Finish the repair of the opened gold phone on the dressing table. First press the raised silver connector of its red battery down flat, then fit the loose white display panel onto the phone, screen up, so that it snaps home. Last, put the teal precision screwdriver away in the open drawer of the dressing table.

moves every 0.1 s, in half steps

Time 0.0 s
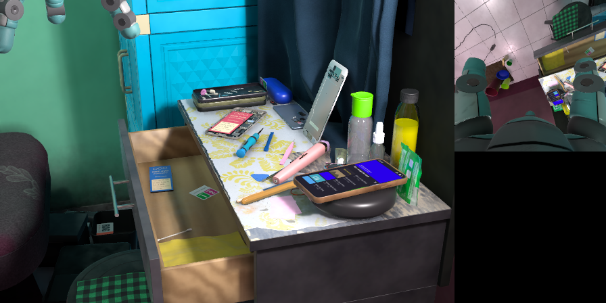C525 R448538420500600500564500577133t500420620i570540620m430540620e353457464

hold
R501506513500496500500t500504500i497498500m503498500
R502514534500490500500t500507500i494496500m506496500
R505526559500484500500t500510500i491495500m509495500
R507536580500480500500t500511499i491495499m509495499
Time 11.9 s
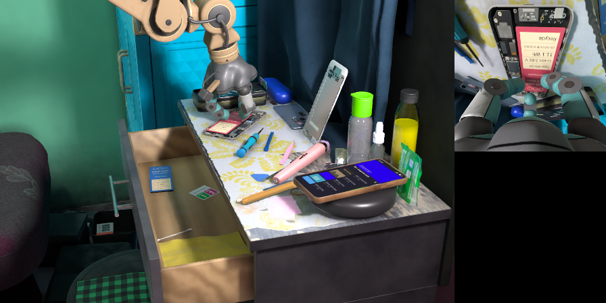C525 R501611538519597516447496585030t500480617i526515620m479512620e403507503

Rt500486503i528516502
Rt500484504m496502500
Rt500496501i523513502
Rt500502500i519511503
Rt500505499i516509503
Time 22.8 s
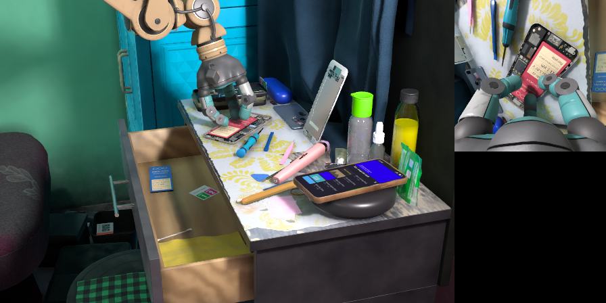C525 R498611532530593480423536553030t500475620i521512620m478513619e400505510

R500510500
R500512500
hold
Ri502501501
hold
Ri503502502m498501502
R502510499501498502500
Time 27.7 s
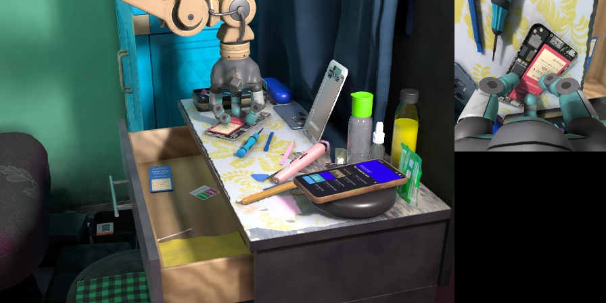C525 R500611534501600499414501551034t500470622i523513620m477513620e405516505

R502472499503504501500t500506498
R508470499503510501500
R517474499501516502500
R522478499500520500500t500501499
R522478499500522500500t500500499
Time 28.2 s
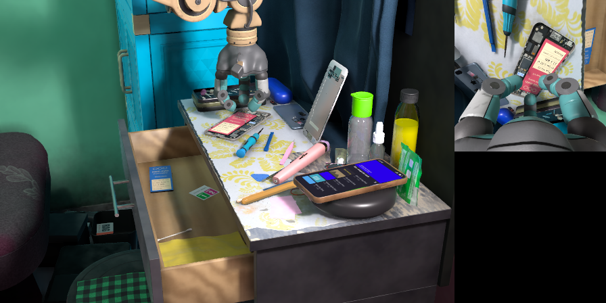C525 R504604534500600500421500561031t500475620i523513620m477513620e406516504

R519480498500518500500
R514488498500512500500
hold
hold
hold
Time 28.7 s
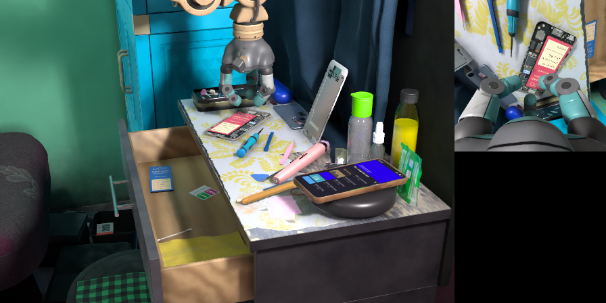C525 R506602534500600500426500567031t500475619i523513620m477513620e406519504

R499500498500508500500t500497500i502501500m498501500
R501502497501518502500t500495500i503502500m497502500
R502504495500526504500
R504506494501532506500
R504506494501534506500
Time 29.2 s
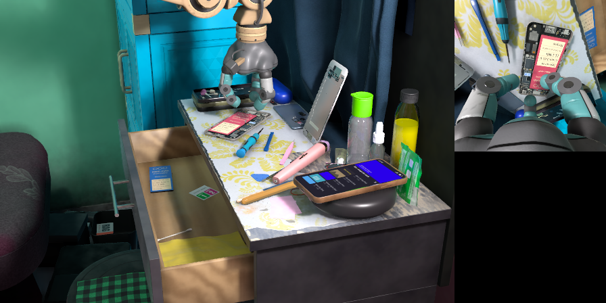C525 R507603533496600501442497581038t500470619i525515620m475515620e407522503

R503506492501536508500
R504506494501536508500
R504508494501536506500
R501506493501534506500
R499504492502532505500
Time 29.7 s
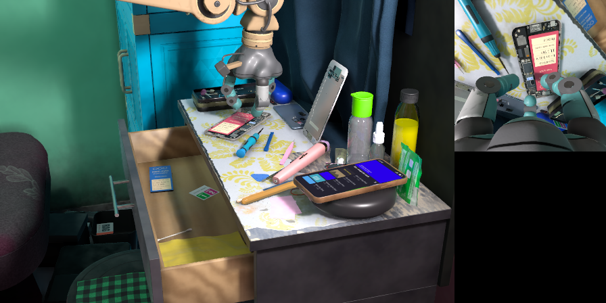C525 R507605531491600503469494595039t500470619i526515620m474515620e409530502

R499502494502520504500
hold
hold
hold
R499500503505494496500t500503500i497498500m503498500
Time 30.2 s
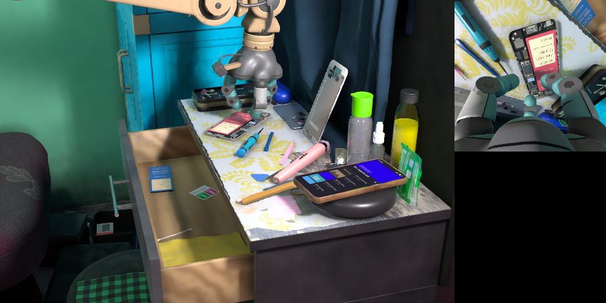C525 R507606530490599505477492597039t500470619i526515620m474515620e410531501

R502502504512490492500t500503499i496498498m504498498
R502502504520484491500t500510495i486492492m514492492
R502502504524480489500t500502500i498499500m502499500
R504502505525478487500t500504498i495497497m505497497
R504502505523480488500t500509495i489494492m511494492
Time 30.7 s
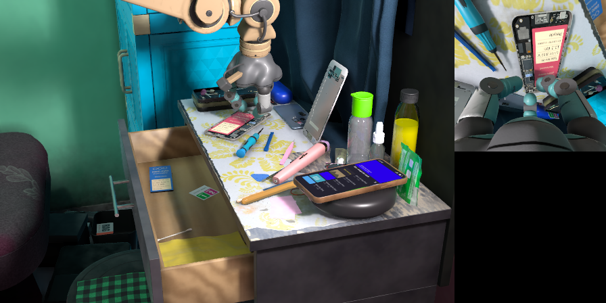C525 R508606532498597523460478589023t500476617i518511617m482511617e409523498

R502502504518484492500t500499502i504502503m496502503
R501504502513490494500t500501500i498499499m502499499
R500512500507494497500t500494505i509505506m491505506
R500520500t500496502
R500522500
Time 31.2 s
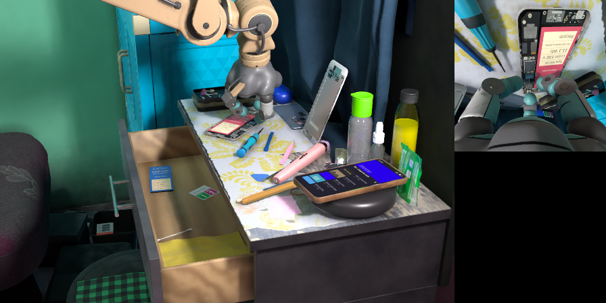C525 R508609532499595531453473584025t500476619i519511618m481511618e409522496

R500522500
R500520500
R500518500
R498516501
Rt500497502
Rt500496503
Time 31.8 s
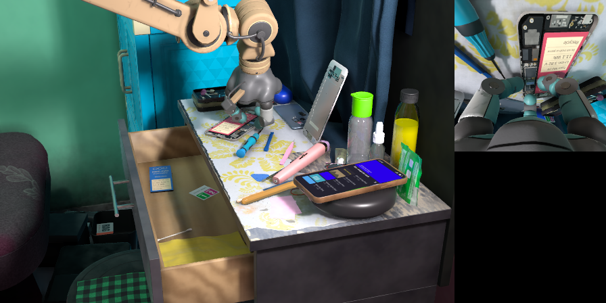C525 R508613532499595531453473584028t500477617i521512619m478513620e410525496

R501514502502500499500t500495503
Rt500494504i502501502
Rt500493504i503502502
Rt500492504
Rt500498502i499499501m503498500
Rt500503502i495497503m506496503
Rt500506502i492495503m509495502
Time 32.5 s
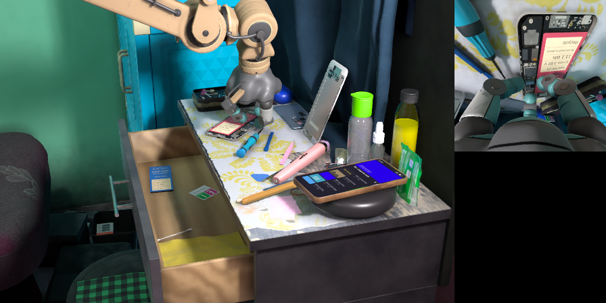C525 R508612532500595531453473584024t500479619i519511620m480512622e410525496

Rt500502501i495497503m507496501
Rt500501499i498499499m507496498
Rt500507495i492495492m510494492
Rt500514489i483490481m519489482
Rt500522482i474485468m525486470
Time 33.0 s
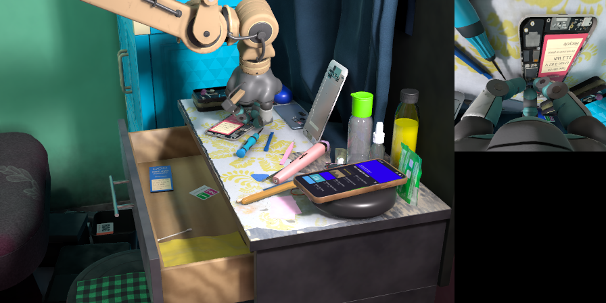C525 R508613532499595531453472584006t500481618i514508620m496502613e410525496

Rt500521482i473485466m521488473
Rm511494485
Rm500500501
R502512504t500516487i477486470m494503510
Rt500506495i486492482m492505514
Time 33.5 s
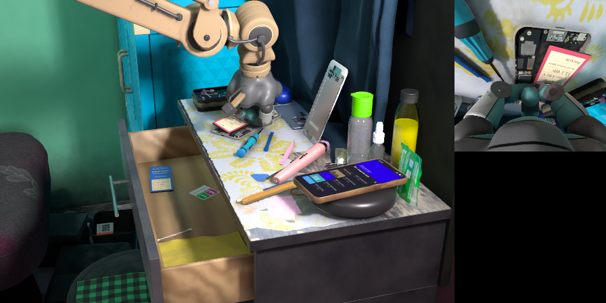C525 R509614532500595531453472584000t500492611i505503613m511494594e410526496

Rt500507495i486492482m492504513
Rt500508493i485491480m493504511
Rt500490508i508505509m476514527
Rt500493508i507504508m477513526
hold
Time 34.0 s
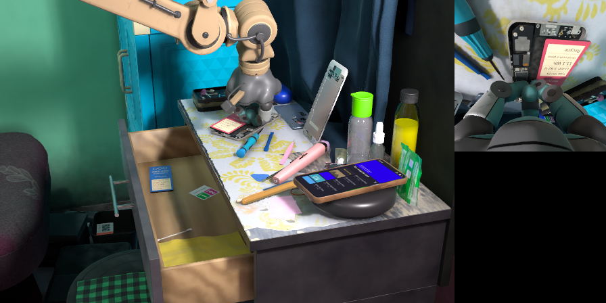C525 R508613532500595531453472584002t500488616i510506619m509495601e410525496

Rt500496503i500500501m479512520
Rt500496504i503502502m478513521
Rt500495505m479512521
Rt500495505i504502502
Rt500494505
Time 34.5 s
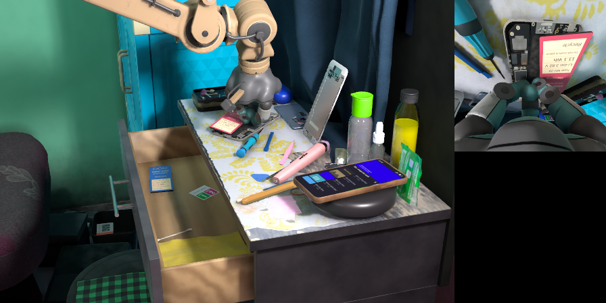C525 R508612532500595531453472584004t500489618i513508622m509495602e410525496

Rt500493505
Rt500492505
Rt500490505
Rt500489505
hold
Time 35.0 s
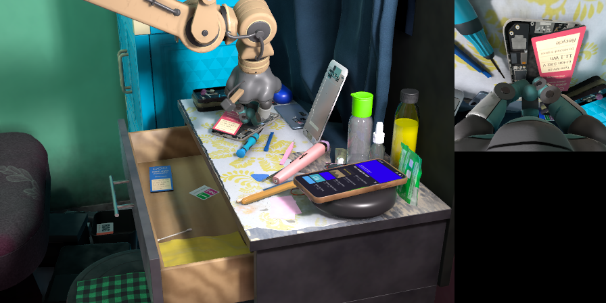C525 R508612532500595531453473584004t500488618i514508622m508495602e410524496

Rt500488505m479512519
Rt500487505i500500499
R501506502t500487506
R500498500t500486506i499500499
Rt500488506
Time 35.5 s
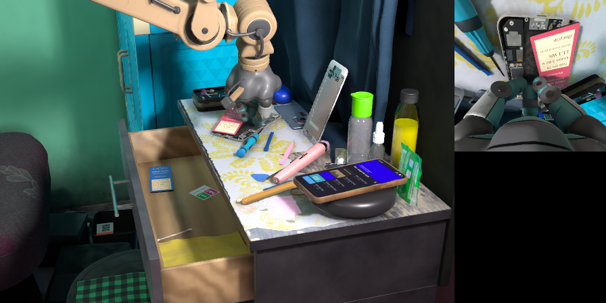C525 R508611532500595531452473584004t500483620i514508622m503498609e410523496

hold
R500500500t500492504
Rt500493504
Rm498501501
Rt500496502
Rt500497501
Rt500498501
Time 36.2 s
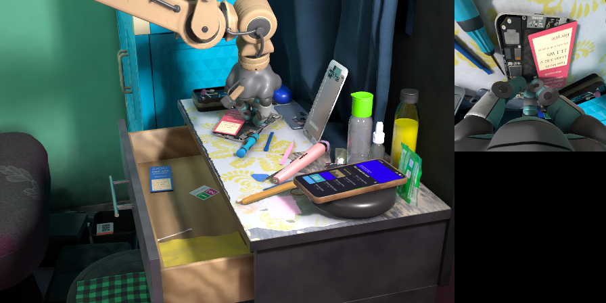C525 R508611532500595531453473584009t500481622i510506620m487507621e409523496

R500498500500500500500
R498486501t500498501
R496480502495500498500t500496500i505503503m497501502
R492478501489502496500t500496497i511507501m492505499
R489480500487502495500t500493498i514508501m490506498
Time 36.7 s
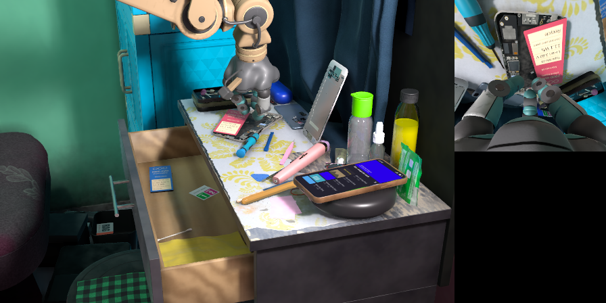C525 R507607533502596526453478585016t500478621i513508621m485509622e408519497

R489482500487502495500t500492498i515509500m488507498
R488482503487502495500t500490499i514508499m487507499
R488480503487502495500t500490499i513507499m488507500
R490482502487500495500m491505500
R492486501488500497500
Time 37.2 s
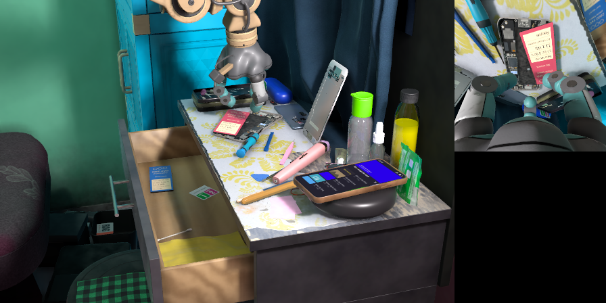C525 R505603533506599515453489588046t500466619i529516620m472516620e405511500

R495490502492500497500
hold
hold
R499500498
hold
R496500500497496499500
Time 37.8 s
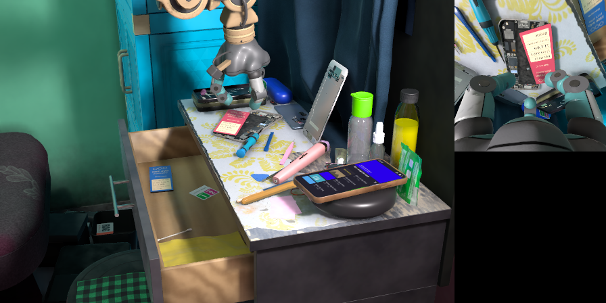C525 R504602533507599512453493588052t500464619i532518620m469518620e404509501

R492504501495488498500
R487506501492476497500
R485506500492468497500
R481508502489466496500
R479508503489466496500
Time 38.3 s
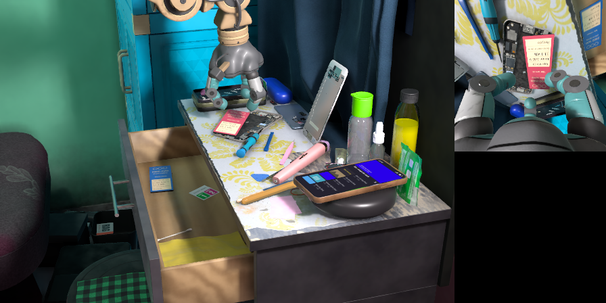C525 R501603533508599507434500576052t500464619i532518620m469518620e403507502

R482508504489464496500
R483508501489464496500
R481508502489464494500
R479508503489466494500
R481508502489466496500
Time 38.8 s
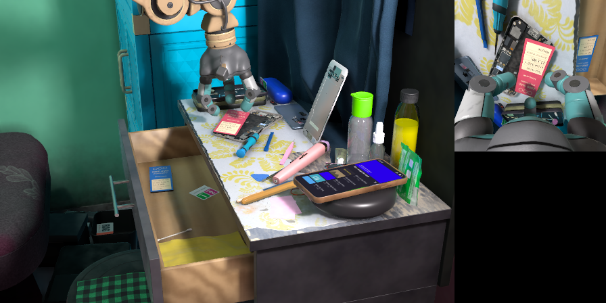C525 R496606534512599500414510549052t500464619i532518620m469518620e401503505

R483508501489468496500
R487508499492474497500
R489508500495480498500
R494514501495486498500
R496522502
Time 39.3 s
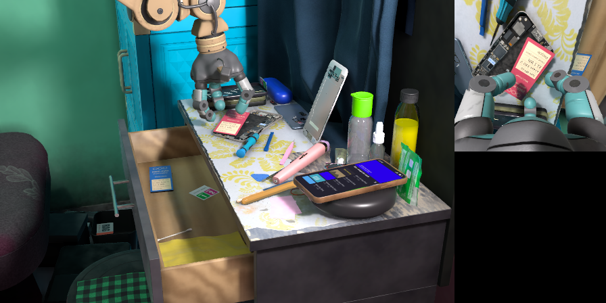C525 R493608534515599496405515529052t500464619i532518620m469518620e399502506

R500524500500498500500
R504518498
R506508499500502500500
R508502499500506500500
R509500500500510500500
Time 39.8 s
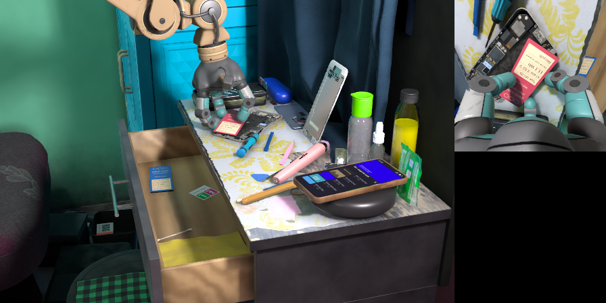C525 R494613534515599495405515529052t500464619i532518620m469518620e401506506

R509500500500514500500
R510500502500514500500
R509500500500514500500
R511500500500514500500
R511500500499514498500
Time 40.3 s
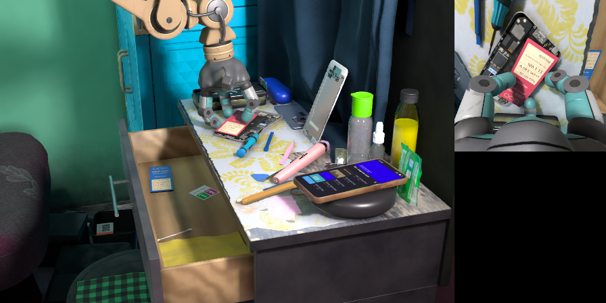C525 R496613534514599494409515539052t500464619i532518620m469518619e402509507

R509500500499514498500
R506500499500512500500
R506500499500508500500
hold
hold
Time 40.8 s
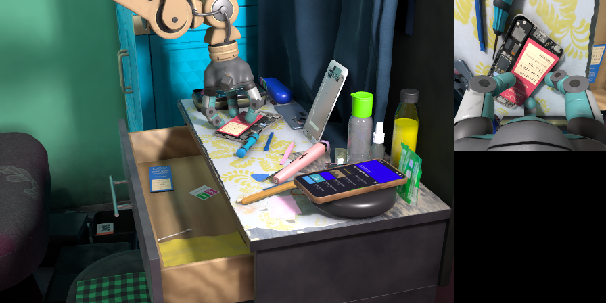C525 R498613534513599492414516548052t500464619i532518620m469518619e403511507

R500498500
R500496500
R500494500502500499500
hold
R502496499500502500500
R504498498500504500500
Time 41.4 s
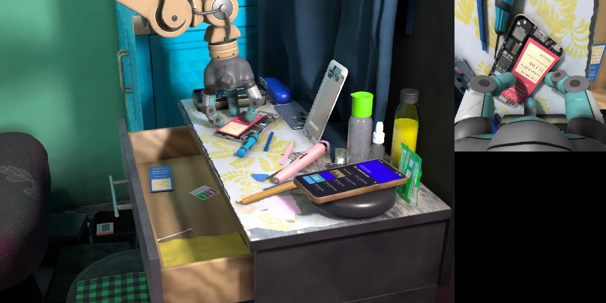C525 R499612534514599493414516549052t500464619i532518620m469518620e403510507

R504498498500506500500
R504498498500506500500
R504498498500504500500
R504500498500504500500
R502500499500506500500
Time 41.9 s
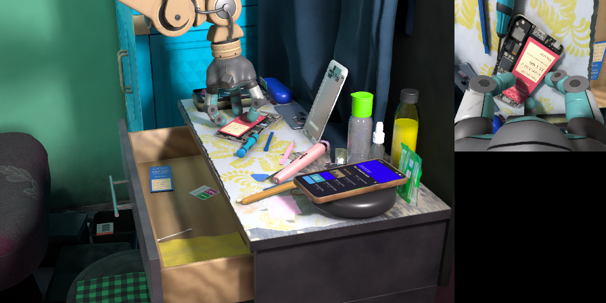C525 R500612534513599492417515553052t500464619i532518620m469518620e403511507

R503498501
R503498501499502498500
R502500499499502498500
R500500500500502500500
hold
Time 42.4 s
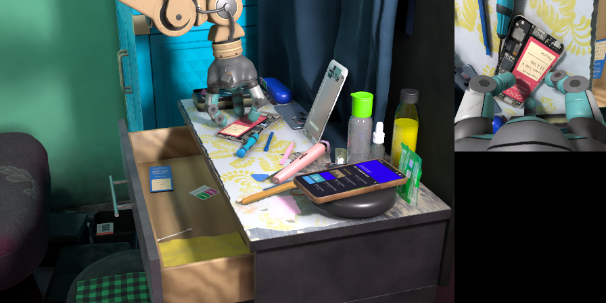C525 R500612534513599491418516555052t500464619i532518620m469518620e403512507

hold
R499490498
R499484498501502502500
R500486496502508504500
R501494493502514505500
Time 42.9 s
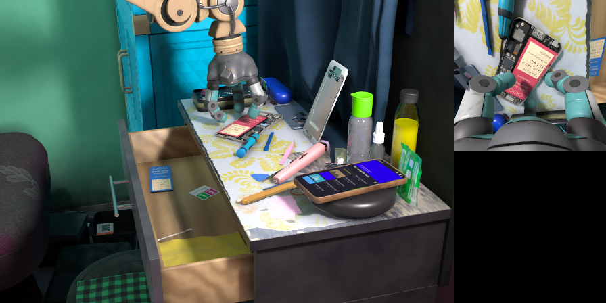C525 R500609534512599491419514558052t500464619i532518620m469518620e403511507

R502498490504522509500
R501498487505528511500
R502498484506530513500
R502498486506532513500
R502498486506532513500
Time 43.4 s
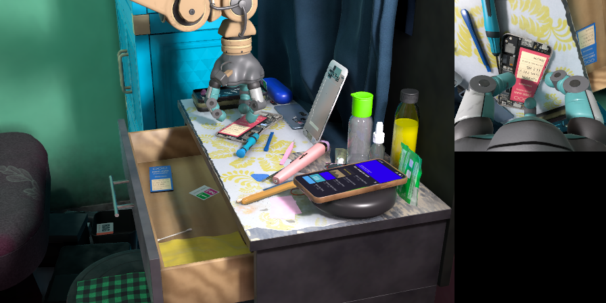C525 R501609530500600495436504576052t500464619i532518620m469518620e406516504

R502498486506530513500
R502498486506526513500
R501500488505524511500
R500500491503518507500
R499502494502512505500
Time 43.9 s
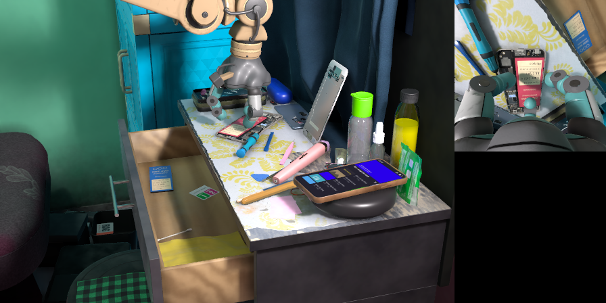C525 R501609527489599501455495589052t500464619i532518620m469518620e408522501

R501508497
R500516500500502500500
R500516500
R500512500
hold
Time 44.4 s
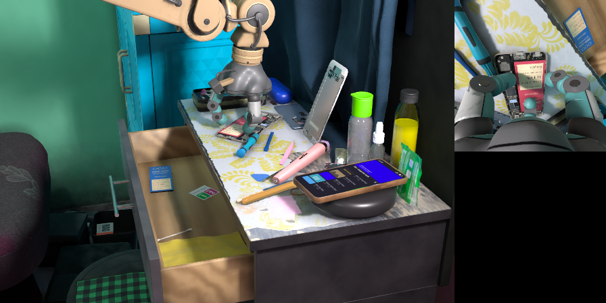C525 R501612527488599501458494591051t500465619i532518620m469518619e409525501

R498506501t500499501
hold
Rt500498501
R500506500
R500506500501500502500
hold
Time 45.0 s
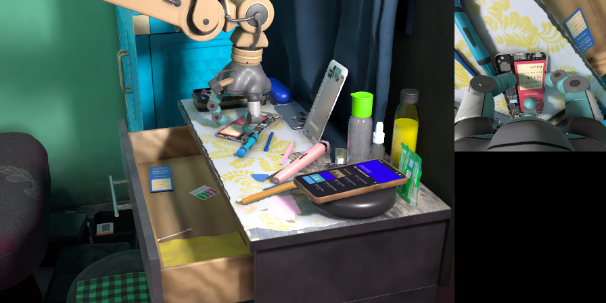C525 R501612527488599501458494591051t500465619i532518620m469518619e409525501

R500506500501502502500
R501506502501504502500t500497502
R501506502501506502500m499501501
hold
R503506501501504502500
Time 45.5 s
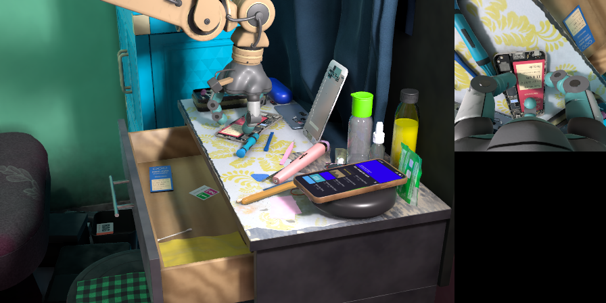C525 R501612527488599501461494592051t500465620i532518620m469518620e409525501

Rt500496501
R500508500502502499500
hold
hold
hold
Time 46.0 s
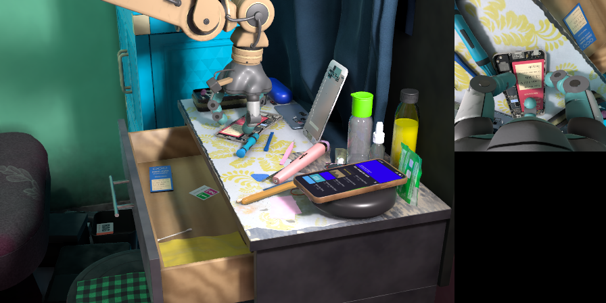C525 R502612527489599501463495593051t500464619i532518620m469518620e409525501

R501506502494500501500m498501501
R499506503487500499500
R499508503485500496500t500497501
R499510503485500496500t500501500m497502501
R499514503t500502499m496502502
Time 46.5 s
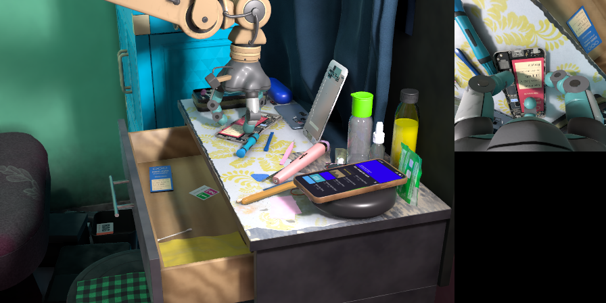C525 R502612527492599492463505593052t500461621i532518620m471517618e408525503

R500518500m495503502
R499520498t500502499m493504504
R499520498
R499520498m490506506
Rm489506506
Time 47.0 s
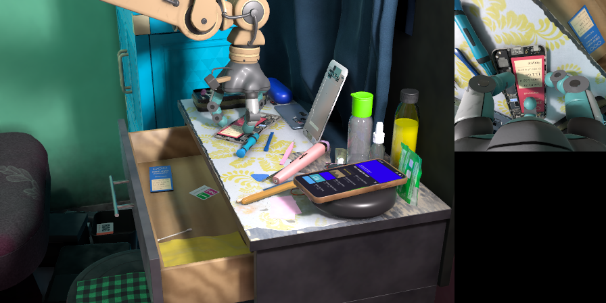C525 R501613528492599491463506593049t500463620i532518620m473516616e408526504

Rm488507507
Rm487507507
Rm486508507
R500522500t500502500m485509507
Rm484509508
R499520498m483510508
R499514498m482511508
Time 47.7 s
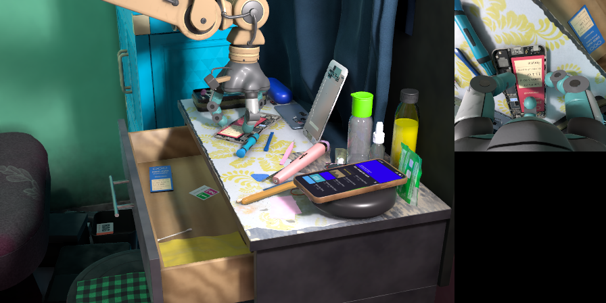C525 R501613528493599491463505593048t500464620i532518620m473516617e408525504

R499508498m480511508
R500502500t500499500m480512507
R501496502m479512506
R501492502
R501490502t500502500i498499500m496502501
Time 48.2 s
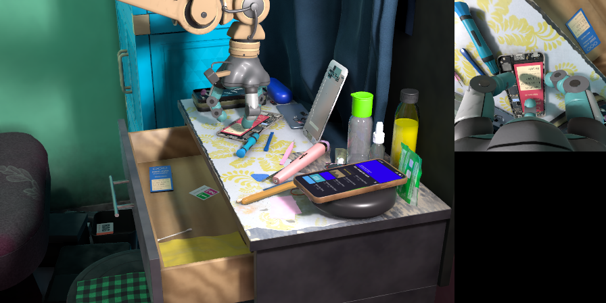C525 R501610527492599491463505593057t500464620i532518620m463522624e408523503

R502494504498492501500t500501500i499500500m508496497
R502498505498482496500t500505499i494497498m519489493
R501500506499474494500t500509496i488493494m524486489
R501500508501468493500t500501500i499500500m505497498
R502500510501464493500t500500501i500500501m501499499
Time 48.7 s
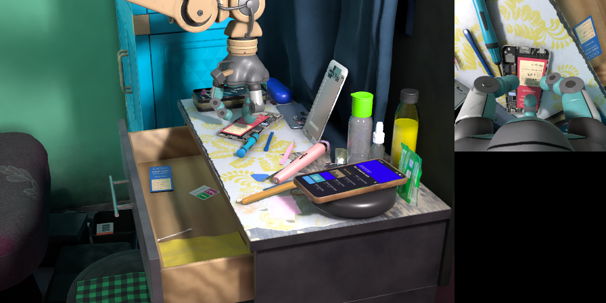C525 R502610529498599490444508583036t500470618i525514617m477513618e407521505

R502498510500464491500i504502503m494504503
R500498511500464491500t500499501
R500500511500464491500m497502501
R501500508501466493500
R501500508501472493500
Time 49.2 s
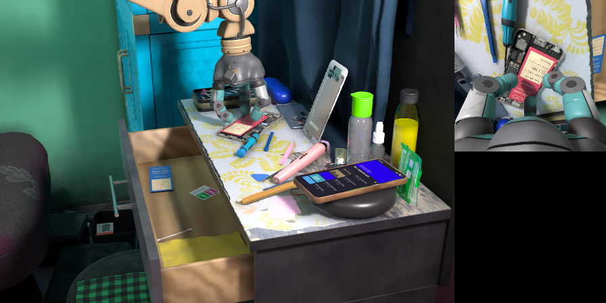C525 R503610532509599491421512561044t500468620i528516620m472516620e405515506

R501500506502480495500
R502500504501486497500
R500498500499492498500
hold
hold
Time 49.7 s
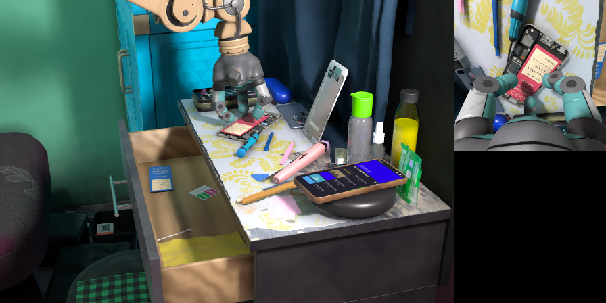C525 R503610533512599492416514553044t500468620i528516620m472516620e404513506

hold
R505500491502500499500
R510500484
R509504485
R505508491
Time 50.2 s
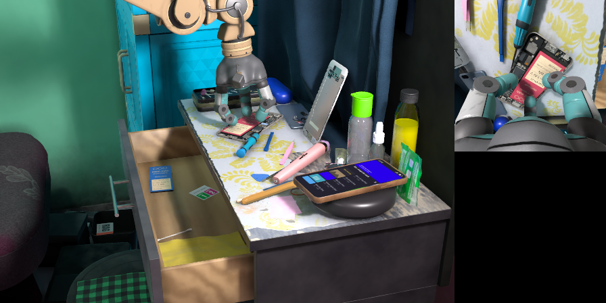C525 R505610530512599493416514553044t500468620i528516620m472516620e405514505

R502512495
R499514498
R492508501
R485506505
R484504507500498500500
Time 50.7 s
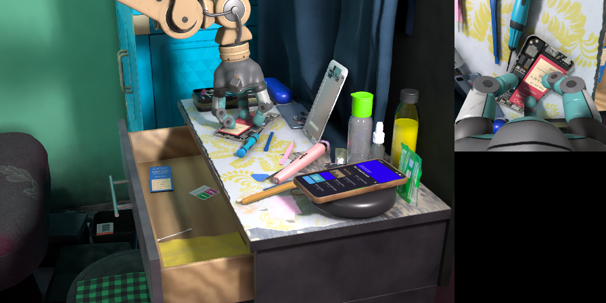C525 R503612530512599493416514553043t500468620i527516619m472516619e405514505

R482504508
R481504506
R481504506
R487504506501500502500i502501501
R493506503502500504500
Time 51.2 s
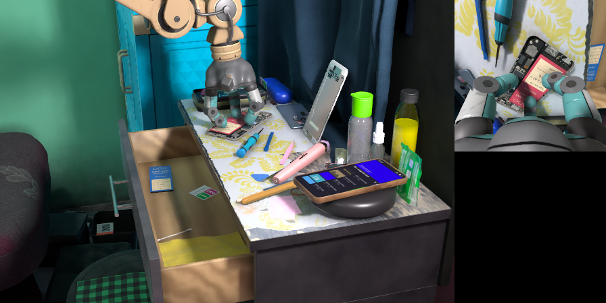C525 R499612532511599493416513552043t500468620i527516619m472516619e403511505

R498506501503500507500m499501501
R502506499507500510500
R502508499508500512500i502501501
R502508499508500512500
R502508499507500510500i503502501
